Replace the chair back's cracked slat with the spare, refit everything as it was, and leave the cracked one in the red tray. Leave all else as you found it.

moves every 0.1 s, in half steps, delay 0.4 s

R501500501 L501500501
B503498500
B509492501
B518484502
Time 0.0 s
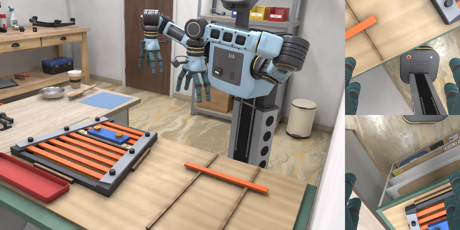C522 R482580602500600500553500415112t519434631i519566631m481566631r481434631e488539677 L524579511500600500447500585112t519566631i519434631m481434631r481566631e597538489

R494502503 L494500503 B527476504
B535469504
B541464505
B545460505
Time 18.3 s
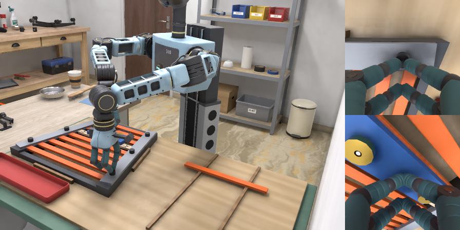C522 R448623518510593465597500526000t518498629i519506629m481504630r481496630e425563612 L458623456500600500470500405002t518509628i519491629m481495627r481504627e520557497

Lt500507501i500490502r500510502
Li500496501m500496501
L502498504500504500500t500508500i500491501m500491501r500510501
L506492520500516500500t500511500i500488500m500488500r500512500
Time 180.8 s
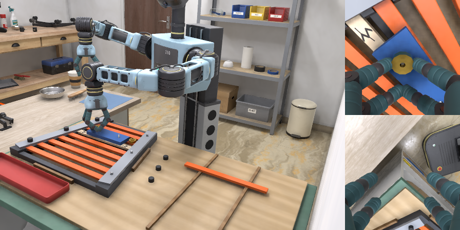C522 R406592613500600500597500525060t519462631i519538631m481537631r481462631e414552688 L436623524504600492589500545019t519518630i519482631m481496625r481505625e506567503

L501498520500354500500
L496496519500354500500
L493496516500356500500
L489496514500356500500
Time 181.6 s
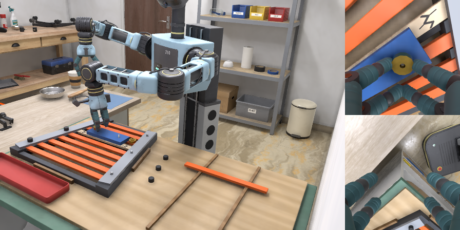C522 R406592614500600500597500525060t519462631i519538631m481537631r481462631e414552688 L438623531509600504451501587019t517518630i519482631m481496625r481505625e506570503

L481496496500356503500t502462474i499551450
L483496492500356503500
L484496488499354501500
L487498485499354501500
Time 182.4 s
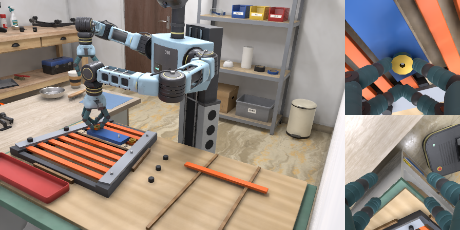C522 R406592614500600500597500525060t519462631i519538631m481537631r481462631e414552688 L432623532496600508416500446019t519517630i519482631m481496625r481505625e507572503

L506496479499362501500
L507496484499400501500
hold
L506498497500478500500
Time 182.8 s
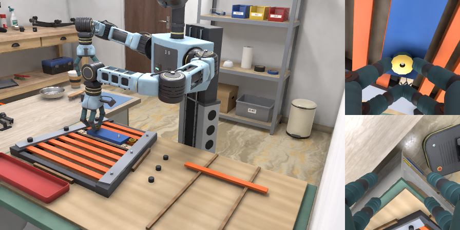C522 R406592613500600500597500525060t519462631i519538631m481537631r481462631e414552688 L430623529492600502482500402019t519517630i519482631m481496625r481505625e507572503

L504498498
hold
hold
L503498500500506500500t500479490i499534481m500522485r500478485
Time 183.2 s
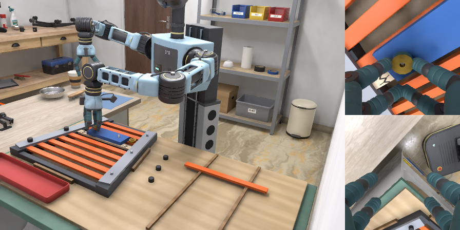C522 R406592613500600500597500525060t519462631i519538631m481537631r481462631e414552688 L430623526492600496542500409019t519517630i519482631m481496625r481505625e507572503

L503496503500516500500t500499500i500499500m500501500r500501500e496490502
L502496504500534500500t500502500i500498500m500498500r500502500
L502496507499556499500t500504500i500496500m500496500r500504500
L502496513499588499500t500506500i500496500m500490502r500509502
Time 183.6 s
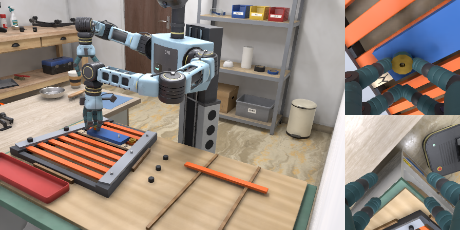C522 R406592613500600500597500525060t519462631i519538631m481537631r481462631e414552688 L430623526492600496545500411019t519517630i519482631m481496625r481505625e507573503

L502494518500616497500t499507501i500496500m500487504r500512504
L503496520500634497500t499503501m500487504r500513504
L506498520500642497500i500499500m500490503r500510503
L512498519500646497500m500493502r500507502
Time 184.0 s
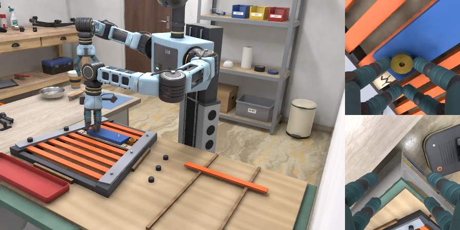C522 R406592613500600500597500525060t519462631i519538631m481537631r481462631e414552688 L430622527492600498525500403027t519521630i519477631m481492626r481508626e507571503

L516498518499648499500
L520498514499648499500
L522500509499648499500m500498500
L523500505499646499500r500501500
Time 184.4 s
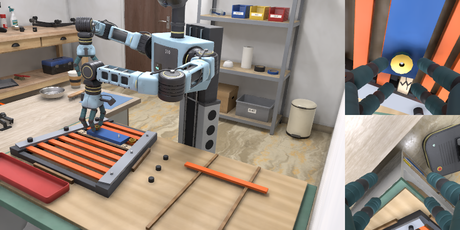C522 R406592613500600500597500525060t519462631i519538631m481537631r481462631e414552688 L430622530493600503462500408035t518525631i519475631m481480630r481520630e506571503

L524500501497646500500
L523498496499646501500
L521498492499648501500
L519498488499648501500
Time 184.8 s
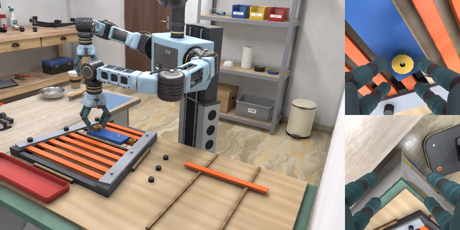C522 R406592613500600500597500525060t519462631i519538631m481537631r481462631e414552688 L433622532498600506406500467034t518525631i519475631m481476631r481524631e506571503

L518500484499648501500
L515500481499646501500
L511500480499646501500
L506500479500646503500
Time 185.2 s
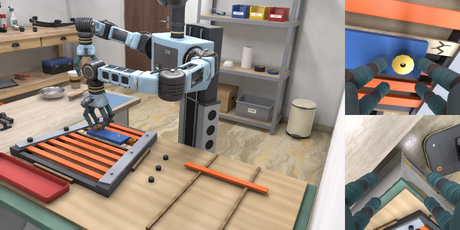C522 R406592613500600500597500525060t519462631i519538631m481537631r481462631e414552688 L436622532502600504412500548034t518525631i519475631m481475631r481525631e507570503

L501500479500648503500
L497500480501648501500
L492500482501648501500
L488500483501646501500
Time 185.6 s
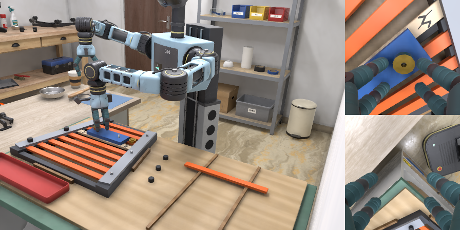C522 R406592613500600500597500525060t519462631i519538631m481537631r481462631e414552688 L438622529504600501476500597034t518525631i519475631m481475631r481525631e508570502

L485502486503646503500
L483502489503646503500
L481504494503640500500
L487502496501602501500
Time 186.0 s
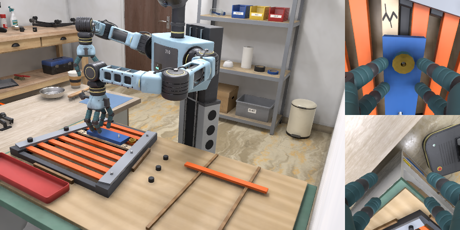C522 R406592613500600500597500525060t519462631i519538631m481537631r481462631e414552688 L438622525502600499565500576034t518525631i519475631m481475631r481525631e509569501

hold
L500500500500522500500
hold
hold
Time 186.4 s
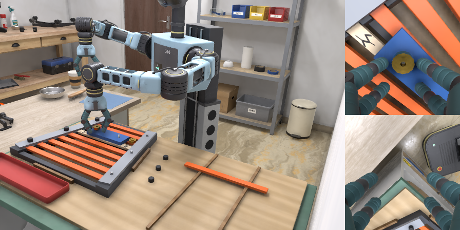C522 R406592613500600500597500525060t519462631i519538631m481537631r481462631e414552688 L435623524500600500599500515034t518525631i519475631m481475631r481525631e508569502

hold
L501498501500498500500t500489500i500513500m500512500r500488500
L503496503500494500500
L504496501500490500500t500489500m500511500r500489500
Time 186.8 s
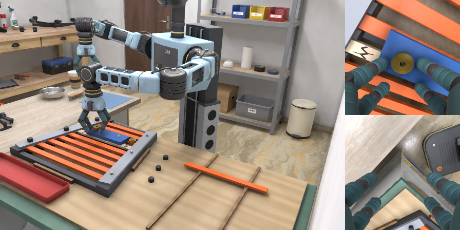C522 R406592613500600500597500525060t519462631i519538631m481537631r481462631e414552688 L434623523500600500600500490034t518525631i519475631m481475631r481525631e507569502

L506498500500484500500t500495498i500510496m500507497r500493497
L507498501500470500500t500486492i500524487m500517490r500483490
L510500501499452501500t500478487i500536477m500528481r500472481e507492496
L516498504499418501500t500477488m500524484r500476484e511496494
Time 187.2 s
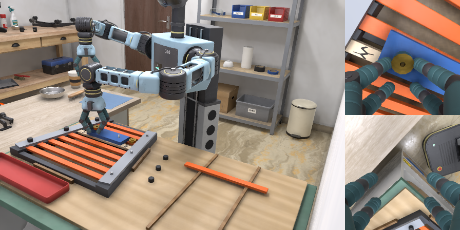C522 R406592613500600500597500525060t519462631i519538631m481537631r481462631e414552688 L434623524501600500600499492023t518519632i519480633m481484631r481516631e507569502

L520496508499386501500t500474488i500537478m500521487r500479487e511498494
L522496512501364501500e511500494
L519496515501354501500e510504495
L516496518501352501500t501475489r500479487e506502497
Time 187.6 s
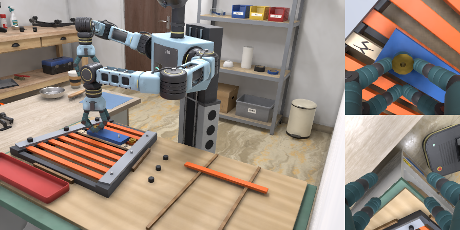C522 R406592613500600500597500525060t519462631i519538631m481537631r481462631e414552688 L435623524500600499599500511021t518519630i519482631m481495625r481505626e508569502

L512496522500350500500e499506501
L508496524500350500500e494504503
L502496524500350500500
L498496523500350500500
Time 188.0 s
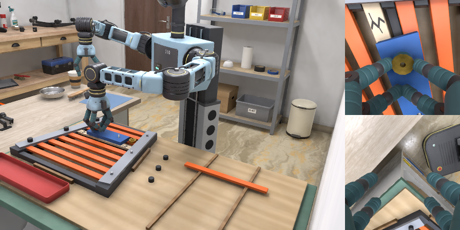C522 R406592613500600500597500525060t519462631i519538631m481537631r481462631e414552688 L438623525500600500565500576020t518518630i519482631m481495626r481505626e510569501

L494496521500350500500
L488496519499350501500
L483496515499350501500
L481496512499350501500
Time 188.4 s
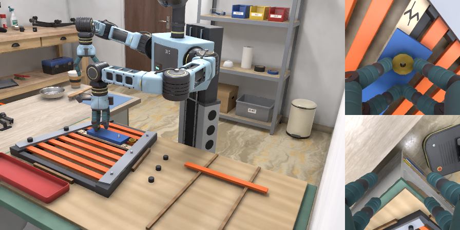C522 R406592613500600500597500525060t519462631i519538631m481537631r481462631e414552688 L439623529501600500486500599020t519519630i519482631m481495626r481505626e510569501

L479496508499350501500
L477496501499348501500
L479496496499348501500
L480496492499350501500
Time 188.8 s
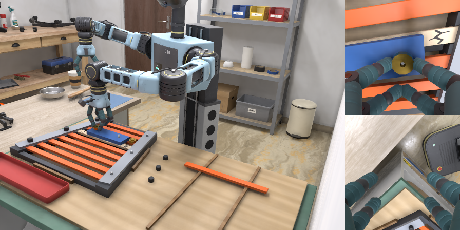C522 R406592614500600500597500525060t519462631i519538631m481537631r481462631e414552688 L437623532501600500416501555020t519518630i519482631m481495626r481505626e507570502

L483496486499350501500
L487496482499350501500
L491496480499358501500
L495492485499398499500
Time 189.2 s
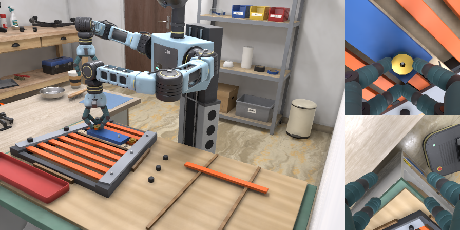C522 R406592614500600500597500525060t519462631i519538631m481537631r481462631e414552688 L433623533501600500404501473020t519518630i519482631m481495626r481505626e504571504

L500490492500442500500
L501490496
hold
hold
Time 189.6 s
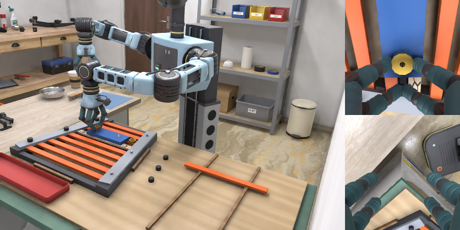C522 R406592614500600500597500525060t519462631i519538631m481537631r481462631e414552688 L430623530500600500460500408020t519518630i519482631m481495626r481505626e503572505

L503498500
hold
hold
L503486500t500478490i500535480m500518489r500482489
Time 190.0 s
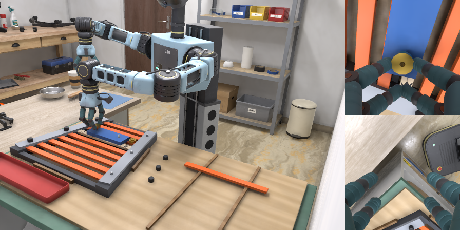C522 R406592613500600500597500525060t519462631i519538631m481537631r481462631e414552688 L430622530500600500470500405020t519518630i519482631m481495626r481505626e503572505

L506474497t500480492i500532483m500516491r500484491
L526468484500506500500t500481492i500531484m500514492r500486492
L553470464499512499500t500482493i500529485m500513493r500487493
L583478441500520500500i501528487m500512494r500488494e581488455
L605488423500524500500t500483494e605490450
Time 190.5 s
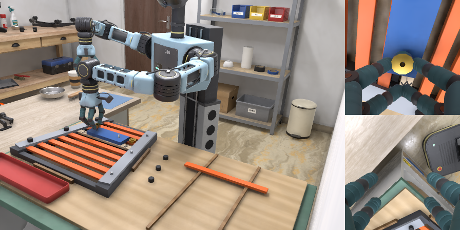C522 R406592613500600500597500525060t519462631i519538631m481537631r481462631e414552688 L430620530500600500470500405020t519518630i519482631m481495626r481505626e503571505

L619496411500528500500i501527487r500489494
L624502408500528500500i501527487m500511494
L626504410500530497500
L626504410500530497500i501527487
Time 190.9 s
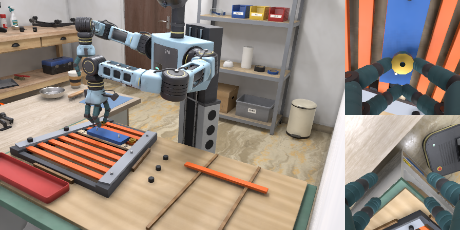C522 R406592614500600500597500525060t519462631i519538631m481537631r481462631e414552688 L441616522500600500461500408021t519518630i519481631m481494626r481505626e514569499

L626504410500530497500i501527488m500511495
L627502408500528497500i501526488r500490495
L627502408500528497500i501526488
L627502408499528499500
